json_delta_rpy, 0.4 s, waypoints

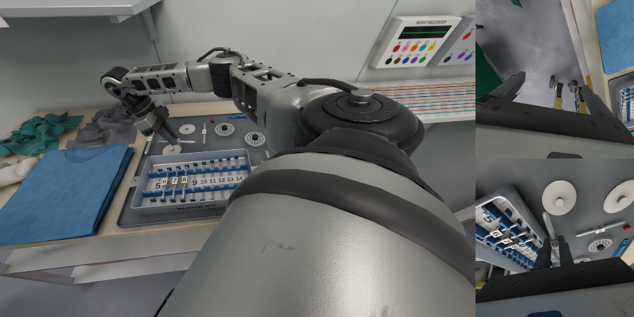R 482 -331 86, -35 -20 -91, 48 -88 1, 15. L 492 254 256, 0 0 -100, 0 -100 0, 110. Base. Head -60 48. Camera 80 -68 465, 33 -58 -74, -87 -50 0

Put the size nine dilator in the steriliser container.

{"right": {"position": {"x": -64.5, "y": 32.4, "z": -0.2}, "rotation": {"roll": 0.2, "pitch": 0.4, "yaw": -41.4}, "grip": 0.12}, "left": {"position": {"x": -0.2, "y": -0.2, "z": 0.0}}}
